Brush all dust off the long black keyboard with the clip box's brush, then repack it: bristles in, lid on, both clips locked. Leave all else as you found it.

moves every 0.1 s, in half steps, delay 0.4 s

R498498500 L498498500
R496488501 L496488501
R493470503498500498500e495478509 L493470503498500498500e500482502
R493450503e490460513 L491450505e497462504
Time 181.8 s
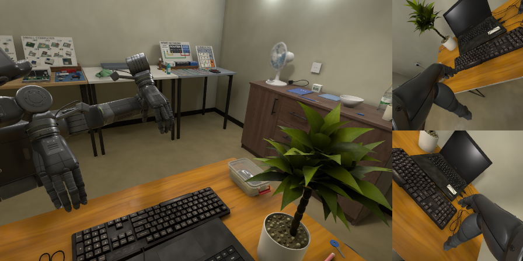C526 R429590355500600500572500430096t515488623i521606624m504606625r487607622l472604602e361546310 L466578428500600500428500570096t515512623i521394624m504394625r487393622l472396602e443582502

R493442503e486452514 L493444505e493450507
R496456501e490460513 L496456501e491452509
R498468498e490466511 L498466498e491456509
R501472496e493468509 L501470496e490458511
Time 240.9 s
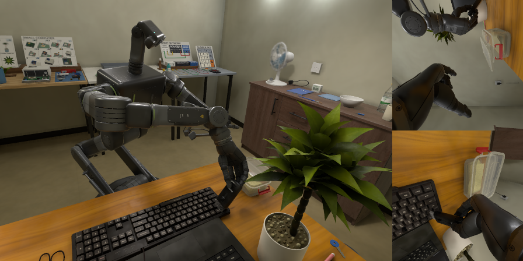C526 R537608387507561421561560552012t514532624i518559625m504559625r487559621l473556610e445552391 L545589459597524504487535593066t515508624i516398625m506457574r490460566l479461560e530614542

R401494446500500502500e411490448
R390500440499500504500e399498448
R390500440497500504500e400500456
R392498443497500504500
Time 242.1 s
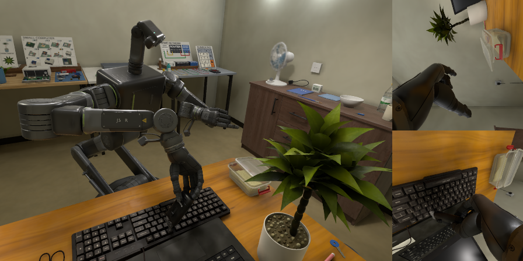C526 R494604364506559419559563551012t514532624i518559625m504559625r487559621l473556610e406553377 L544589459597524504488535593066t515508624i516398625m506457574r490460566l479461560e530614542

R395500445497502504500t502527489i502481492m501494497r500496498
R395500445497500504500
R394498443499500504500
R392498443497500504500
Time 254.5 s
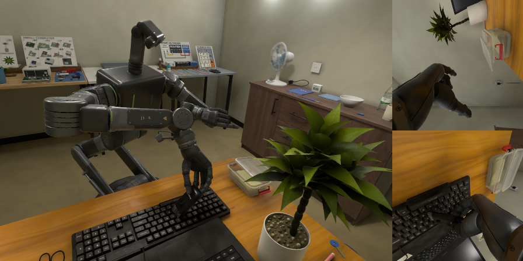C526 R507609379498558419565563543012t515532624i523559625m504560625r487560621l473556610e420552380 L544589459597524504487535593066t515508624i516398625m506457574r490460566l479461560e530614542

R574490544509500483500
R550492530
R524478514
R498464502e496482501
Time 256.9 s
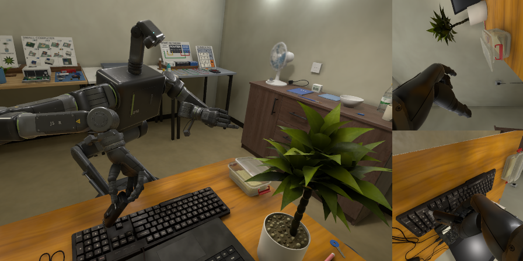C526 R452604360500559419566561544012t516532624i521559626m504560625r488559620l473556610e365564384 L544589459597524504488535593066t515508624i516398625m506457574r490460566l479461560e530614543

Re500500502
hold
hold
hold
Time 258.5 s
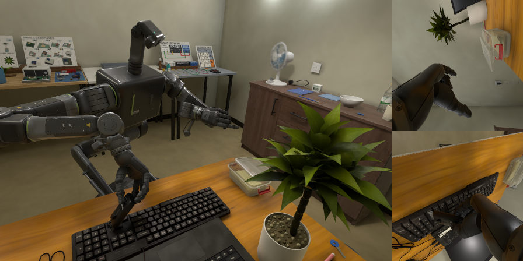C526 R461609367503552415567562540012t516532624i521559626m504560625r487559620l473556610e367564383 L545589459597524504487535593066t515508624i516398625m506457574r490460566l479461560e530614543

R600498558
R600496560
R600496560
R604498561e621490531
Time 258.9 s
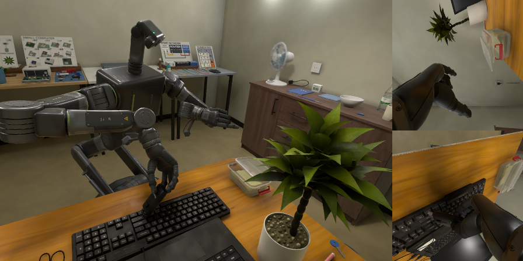C526 R481609378503552415567562540012t516532624i521559626m504560625r487559620l473556610e393556377 L544589459597524504487535593066t515508624i516398625m506457574r490460566l479461560e530614543

R602498559501500496500e612492538
R602494559503500492500e599496540
R600492558506498487500e585504540
R595490555509498483500e571508537
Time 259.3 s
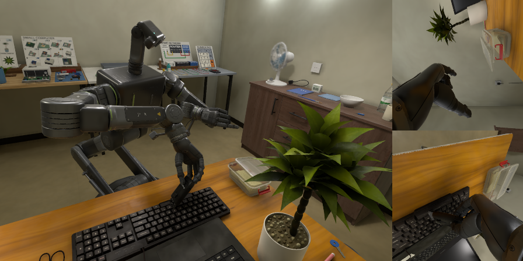C526 R501608389503552415567562540012t516532624i521559626m504560625r487559620l473556610e418552379 L544589459597524504487535593066t515508624i516398625m506457574r490460566l479461560e530614542

R574492544506498487500
R550494530
R522480514
R498464500
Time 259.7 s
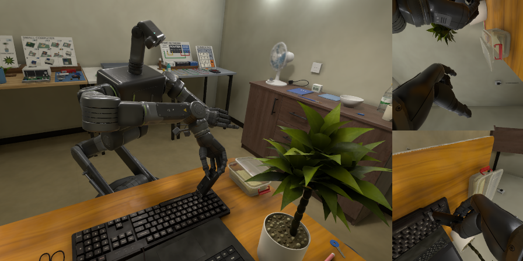C526 R522608401506554416570558542012t516532624i521559626m504560625r487559620l473556610e439551387 L545589459597524504487535593066t515508624i516398625m506457574r490460566l479461560e530614542

R455468475
R416484454498500500500
R392498441498500502500e401496448
R390500440499500504500
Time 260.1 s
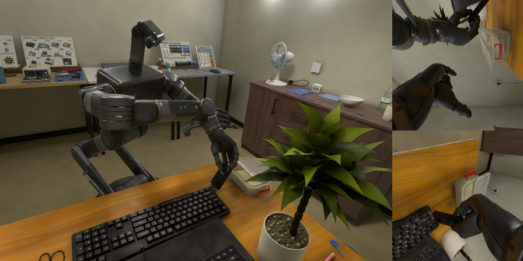C526 R531606406508556417572554543012t516532624i521559626m504560625r488559620l473556610e448552392 L545589459597524504487535593066t515508624i516398625m506457574r490460566l479461560e530614543

R392500441499500504500t501527489i499482493
R392498441497502504500
R394500443497502504500
R392500443e375516482
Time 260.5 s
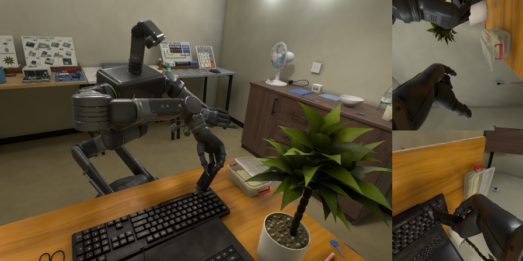C526 R518603399508555417572554543012t516532624i521559626m504560625r488559620l473556610e435550385 L544589459597524504488535593066t515508624i516398625m506457574r490460566l479461560e530614543

R392500443499500504500e377516495
R394498443497500504500
R395498445497500504500
R393500445497502504500
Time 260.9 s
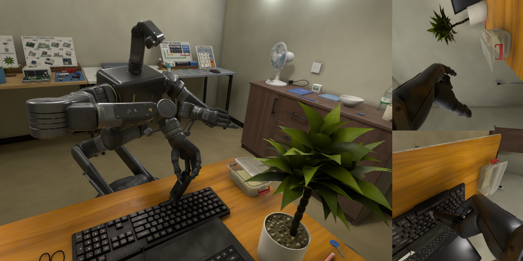C526 R494603385507554416571556542012t516532624i520560626m504560625r488559620l473556610e411552378 L544589459597524504488535593066t515508624i516398625m506457574r490460566l479461560e530614542

R394500443497502504500
R394500443497502504500
R396498443499500504500
R395498445499500504500
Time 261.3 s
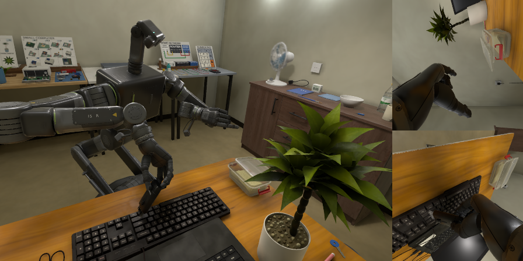C526 R472604373506554416570558542012t516532624i520560626m504560625r488559620l473556610e385557378 L544589459597524504488535593066t515508624i516398625m506457574r490460566l479461560e530614543

R396498443497500504500e409546565
R401500446497502504500e426546561
R435500465
R472498487
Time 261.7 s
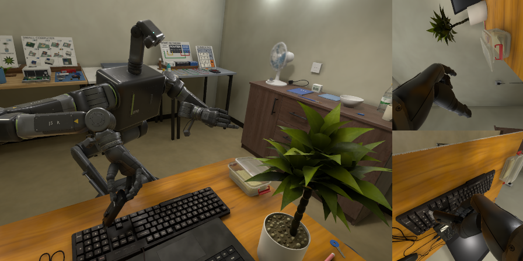C526 R451604362505553415569560541012t516532624i520560626m504560625r488559620l473556610e361566386 L544589459597524504488535593066t515508624i516398625m506457574r490460566l479461560e530614543

hold
hold
Rt500527489
R499504504498498500500
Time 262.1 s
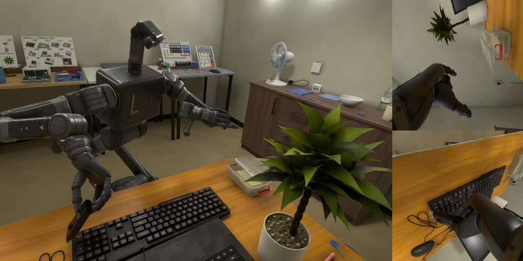C526 R435604353504552415568561541012t516532624i520560626m504560625r488559620l473556610e345574398 L544589459597524504488535593066t515508624i516398625m506457574r490460566l479461560e530614542

R499520508498496500500
R519524521500496500500
R557514539
R591502555
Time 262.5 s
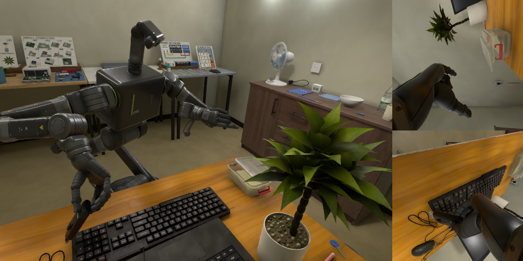C526 R435604353503552415568561540012t516532624i520560626m504560625r488559620l473556610e345574398 L544589459597524504487535593066t515508624i516398625m506457574r490460566l479461560e530614543

R604498561
R604498561
R604498561e616452441
R600498560e623450452
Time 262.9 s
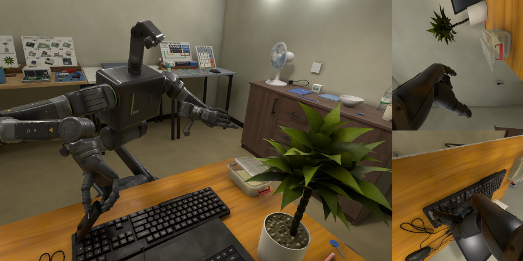C526 R442608357505552415567561542012t516532624i520559626m504560625r487559620l473556610e347572396 L544589459597524504488535593066t515508624i516398625m506457574r490460566l479461560e530614542

R600496558e627454463
R600498558e630464474
R602496559e636468487
R602496560e632472496
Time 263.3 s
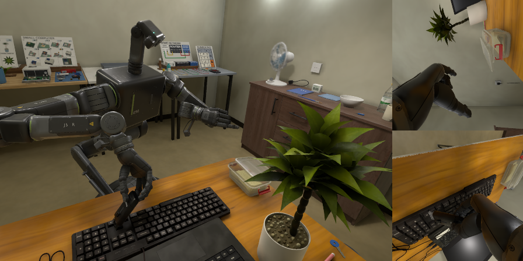C526 R463608369505552415567562541012t515532624i520559626m504560625r487560620l473556610e368564383 L544589459597524504487535593066t515508624i516398625m506457574r490460566l479461560e530614543

R600496560e630478508
R602498560e625484516
R602498559e622486525
R602498559500498498500
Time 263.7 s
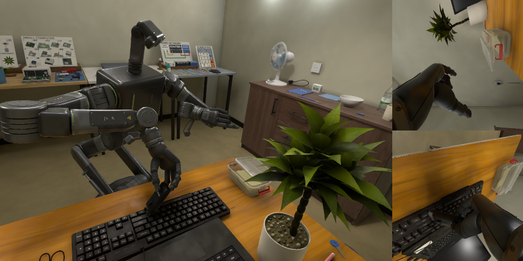C526 R483608380505552415567562541012t515532624i520559626m504560625r487560620l473556610e395555377 L545589459597524504487535593066t515508624i516398625m506457574r490460566l479461560e530614542

R600496558503498494500
R600492558506498489500
R598490558506498485500
R587490550506498485500e567504537
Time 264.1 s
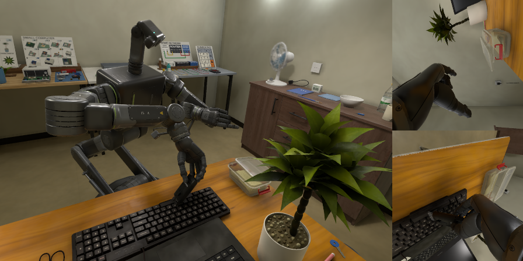C526 R503609391505552415567562541012t515532624i520559626m504560625r487560620l473556610e421551380 L544589459597524504487535593066t515508624i516398625m506457574r490460566l479461560e530614542

R563494536
R535486520
R511470508
R498464500500500498500
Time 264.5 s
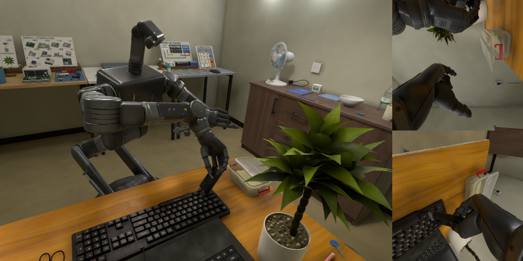C526 R524608403509555417571556544012t515532624i520559626m504560625r487560620l473556610e440552387 L544589459597524504487535593066t515508624i516398625m506457574r490460566l479461560e530614542

hold
R498492500
hold
hold
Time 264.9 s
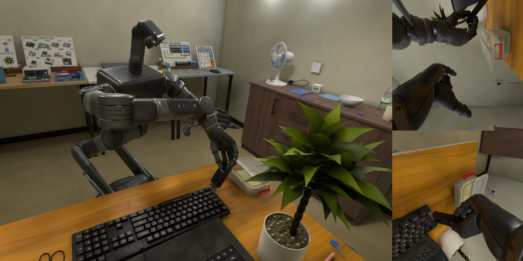C526 R531604407510555417572553545012t515532624i520559626m504560625r487560620l473556610e447551392 L545589459597524504487535593066t515508624i516398625m506457574r490460566l479461560e530614542

hold
hold
R496498499
hold
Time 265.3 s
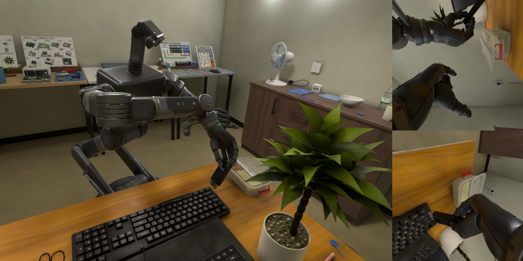C526 R531603406511555417572553545012t515532624i520559626m504560625r487560620l473556610e446550392 L545589459597524504487535593066t515508624i516398625m506457574r490460566l479461560e530614542

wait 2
R457498479
R414498456500500502500
R388498440e395498447
R388500440497500504500e392498455
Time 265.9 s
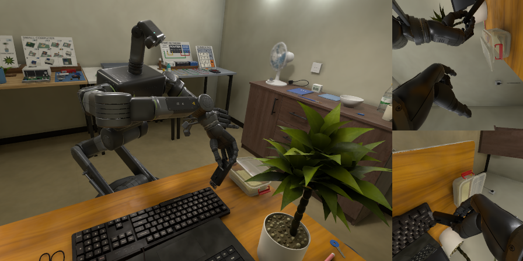C526 R530603406511555417572553545012t515532624i520559626m504560625r487560620l473556610e446550392 L545589459597524504487535593066t515508624i516398625m506457574r490460566l479461560e530614542

R390500440e387502462
R392500443t502527489r501496499
R392500443499502504500
R390500442
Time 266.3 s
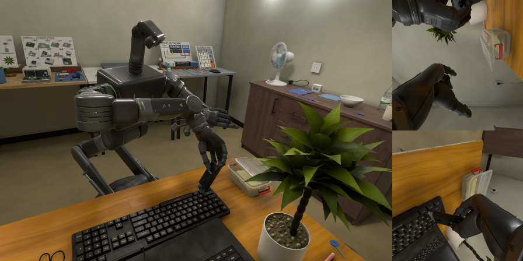C526 R517603399511555417572553545012t515532624i520559626m504560625r487560620l473556610e433550384 L545589459597524504488535593066t515508624i516398625m506457574r490460566l479461560e530614543

R390500442
R392500443499500504500
R392500443
R394498443497500504500
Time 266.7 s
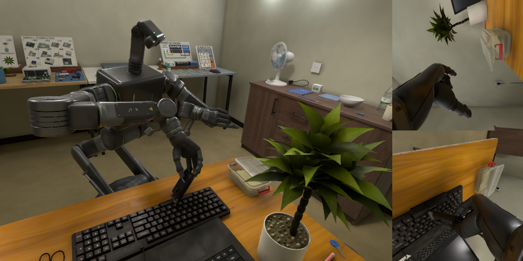C526 R495603387510555417571555544012t515532624i520559626m504560625r488560621l473556610e409552378 L544589459597524504488535593066t515508624i516398625m506457574r490460566l479461560e530614543

R392498443
R394500443497502504500
R393500445
R394498443e401546565
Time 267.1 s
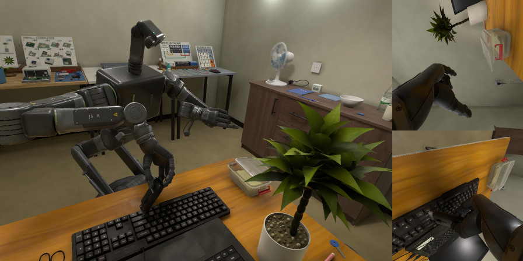C526 R474604375509555417570556544012t515532624i520559626m504560625r488560621l473556610e382558379 L544589459597524504488535593066t515508624i516398625m506457574r490460566l479461560e530614543

R392498443497502504500e412552571
R399498446
R434498467
R474498488500500502500
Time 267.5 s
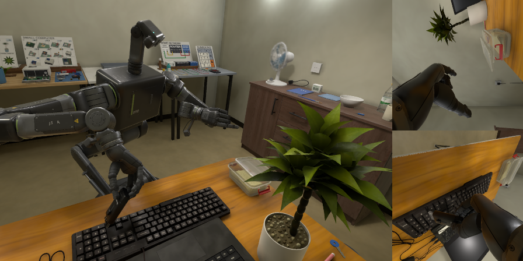C526 R452604364508554416569558543012t515532624i520559626m504560625r488559621l473556610e358567388 L544589459597524504488535593066t515508624i516398625m506457574r490460566l479461560e530614543

hold
hold
hold
hold
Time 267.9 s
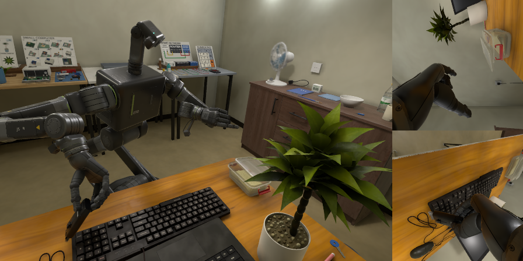C526 R433604353506553416569559542012t515532624i520559626m504560625r488559621l473556610e343576401 L544589459597524504488535593066t515508624i516398625m506457574r490460566l479461560e530614542

hold
hold
R501496504
hold
hold
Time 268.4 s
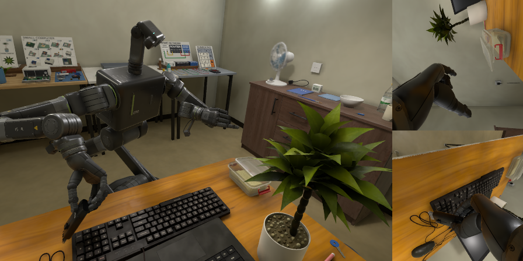C526 R433604353506553416568560543012t515532624i520559626m504560625r488559621l473556610e343575401 L544589459597524504487535593066t515508624i516398625m506457574r490460566l479461560e530614542

hold
R500514502
R503528505
R520526513
R539508524
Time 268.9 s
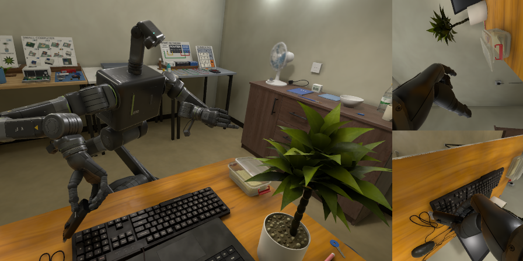C526 R433604353506553416568560543012t515532624i520559626m504560625r488559621l473556610e343575401 L544589459597524504488535593066t515508624i516398625m506457574r490460566l479461560e530614542

R550498530
R548494530
R529482519
R503470505
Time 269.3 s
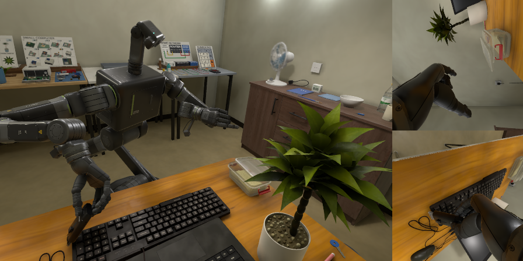C526 R435609354506553416568560543012t515532624i520559626m504560625r488559621l473556610e343575400 L544589459597524504488535593066t515508624i516398625m506457574r490460566l479461560e530614542

R458474481e471522530
R429488465t503527489r500496498e448536549
R440510470500500498500
R479526491
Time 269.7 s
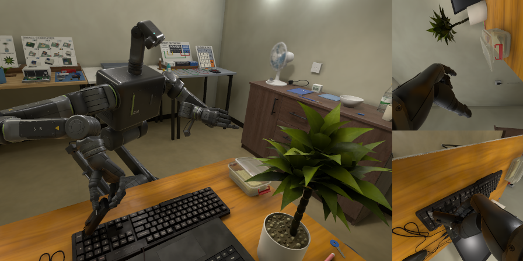C526 R443607359506553416568560542012t515532624i520559626m504560625r488560621l473556610e350571394 L545589459597524504487535593066t515508624i516398625m506457574r490460566l479461560e530614542

R519522511
R541508525
R550498530
R552496532
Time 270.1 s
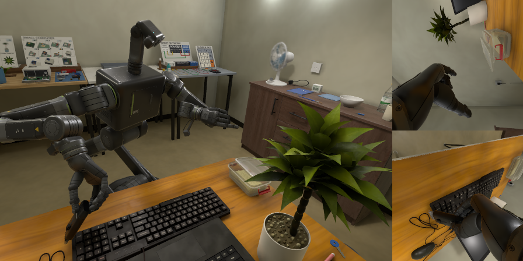C526 R433606353507553416568559543012t516532624i520560626m504560625r488559620l473556610e343576401 L544589459597524504488535593066t515508624i516398625m506457574r490460566l479461560e530614542

R557498535
R565498540
R570498543
R570496543
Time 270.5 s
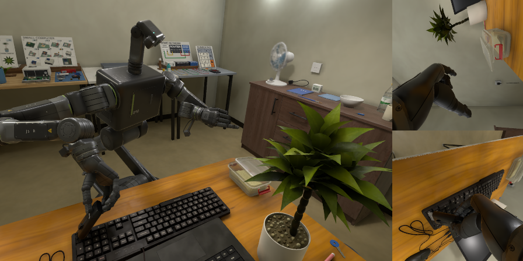C526 R441609357506553416568559543012t516532624i520559626m504560625r488560620l473556610e347573397 L544589459597524504487535593066t515508624i516398625m506457574r490460566l479461560e530614543

R570498543
R570498543e583464462
R566496541
R561496536
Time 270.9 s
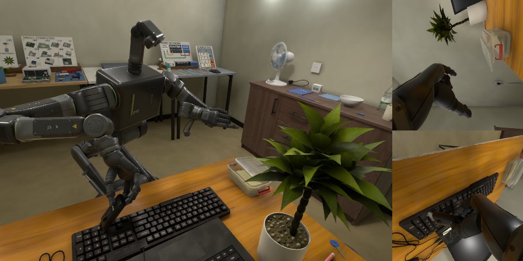C526 R454609365506553415568560542012t515532624i520559626m504560625r488560620l473556610e358567388 L544589459597524504487535593066t515508624i516398625m506457574r490460566l479461560e530614543

R559498536
R556494533
R535480524
R514466512
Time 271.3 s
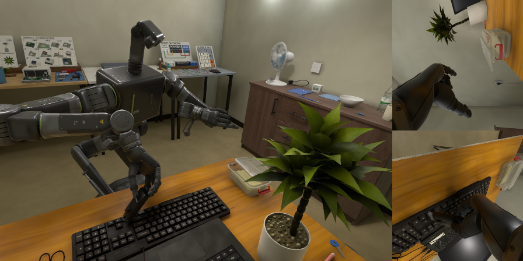C526 R467609373506553415568560542012t516532624i520559626m504560625r488560620l473556610e375560380 L544589459597524504487535593066t515508624i516398625m506457574r490460566l479461560e530614542

R501468504
hold
Rt502527489r500498499
hold
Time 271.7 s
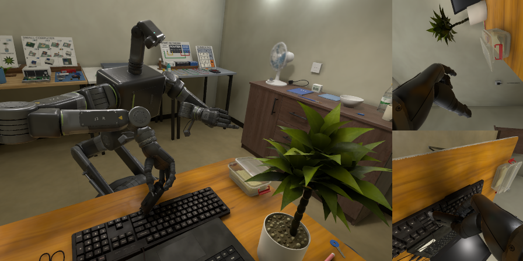C526 R477607378506553416568560542012t516532624i520560626m504560625r488559620l473556610e388556378 L545589459597524504487535593066t515508624i516398625m506457574r490460566l479461560e530614542

hold
R515480508509510497500
R532464515519522495500
R543452521526528492500e553464500
R541454523528528492500
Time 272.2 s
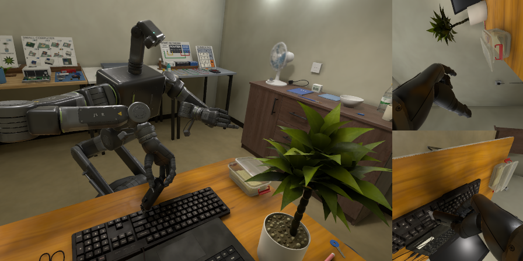C526 R477604378507553416568559543012t516532624i520560626m504560625r487559620l473556610e388555378 L544589459597524504488535593066t515508624i516398625m506457574r490460566l479461560e530614542

R539454522526528492500
R539454522526528492500
R541454521526528492500
R543456521526528492500
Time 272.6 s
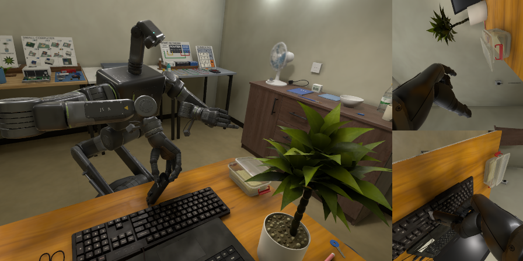C526 R482599380499562422575553540012t516532624i520560626m504560625r487559620l473556610e395552378 L544589459597524504487535593066t515508624i516398625m506457574r490460566l479461560e530614543

R545458523526528492500
R545460523526528492500
R547464526526528492500t501527489
R551468526526528492500e546482513
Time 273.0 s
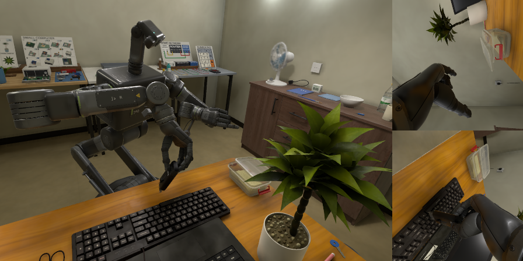C526 R489591384489575435585541533012t516532624i520560626m504560625r487559620l473556610e403547379 L544589459597524504487535593066t515508624i516398625m506457574r490460566l479461560e530614542

R553472526526528492500e546480515
R555474527526528490500e546490513
R556478529526528490500e546496513
R558482531526528492500e552498516
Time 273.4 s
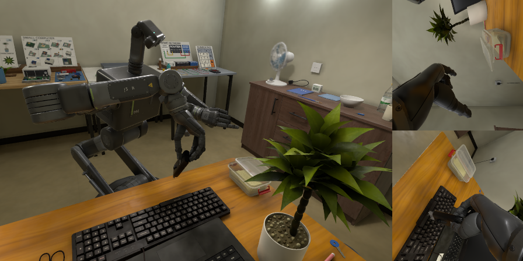C526 R498584389482587453592531522012t516532624i520560626m504560625r487559620l473556610e412543380 L544589459597524504487535593066t515508624i516398625m506457574r490460566l479461560e530614542

R560486532526528492500e552496518
R563488534526528492500
R565490535526530492500
R565494537526528492500
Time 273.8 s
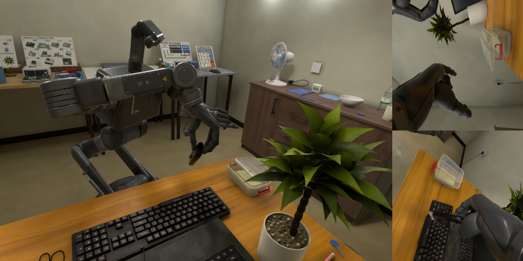C526 R509580395480594474597523509012t516532624i520560626m504560625r487559620l473556610e422541383 L544589459597524504487535593066t515508624i516398625m506457574r490460566l479461560e530614543

R569496537526528490500
R569498537524528490500
R567498537524528492500
R567498537526528492500e550504530 L496498497
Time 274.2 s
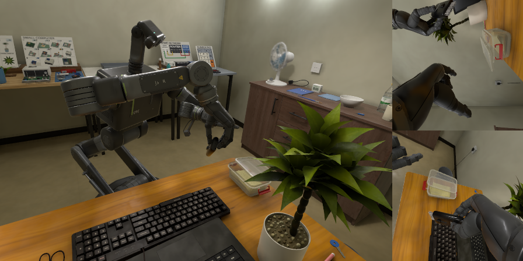C526 R520578402481598492598518495012t516532624i520560626m504560625r487559620l473556610e432540387 L545589459597524504487535593066t515508624i516398625m506457574r490460566l479461560e530614542

R569498537526528492500 L490500476502496500500
R563498534524528492500 L481500453502490500500
R539498522515518492500 L475502439504486503500
R515498508 L475502441504488503500
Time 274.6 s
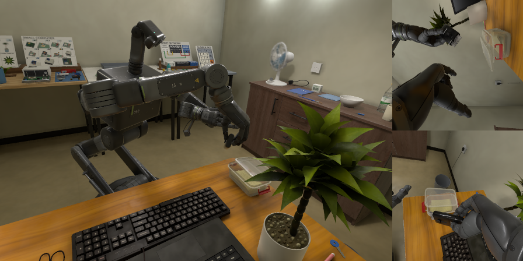C526 R536578410488598515596515477012t516532624i520560626m504560625r487559620l473556610e442542392 L545589459597524504487535593066t515508624i516398625m506457574r490460566l479461560e530614542

R500496502t500527489r500499500 L482498463502492500500
R497498504500500500500
R497498504 L498498500
hold
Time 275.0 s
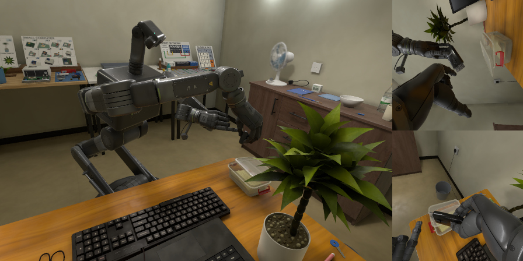C526 R549578417497595532592515463012t516532624i520560626m504560625r487559620l473556610e451543397 L542589452596525510482534592066t515508624i516398625m506457574r490460566l479461560e527615531

hold
hold
hold
R498498500
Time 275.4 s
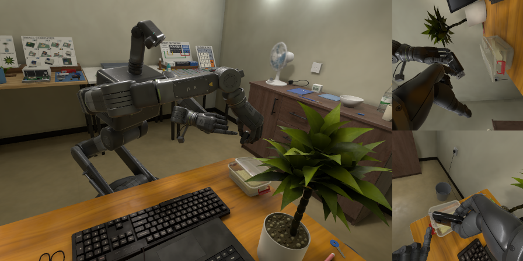C526 R549578417498595532591515462012t515533624i520560626m504560625r487560620l473556610e451543397 L540589447596525514478533592066t515508624i516398625m506457574r490460566l479461560e525615524

hold
hold
R498496502
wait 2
L509498497504498503500
L518498491507496505500e505486491
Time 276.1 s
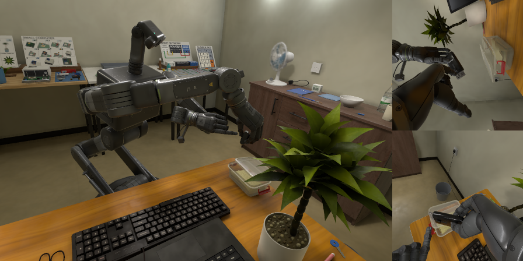C526 R549578417498595532591515462012t515533624i520560626m504560625r487560620l473556610e451543397 L540590447596525513479533592066t515508624i516398625m506457574r490460566l479461560e525615524

L520498489
L516498490
L508498489
L500492486
L493490483
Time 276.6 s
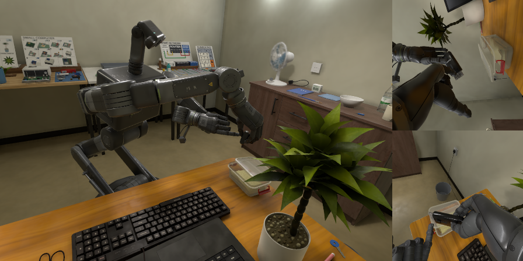C526 R549578417498595532591515462012t515533624i520560626m504560625r487560620l473556610e450543397 L542590446595527516476529593066t515508624i516398625m506457574r490460566l479461560e525614523

L491488482
Rt502527489r500497499 L493488481i499495499
L493488483i499492498
L496490487i499490497
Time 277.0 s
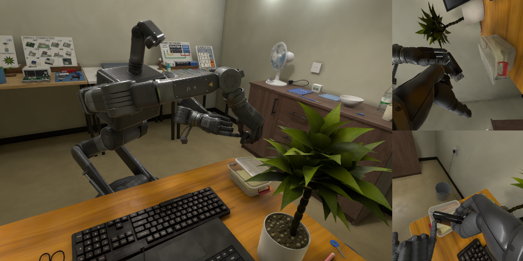C526 R549578417498595532591515462012t515533624i520560626m504560625r487560620l473556610e450543397 L543589443595527516476529593065t515508624i516401625m506457574r490460566l479461560e525612521

L494494497i500494498
L480492509498504500500
L467488515498510500500
L473484502496522499500
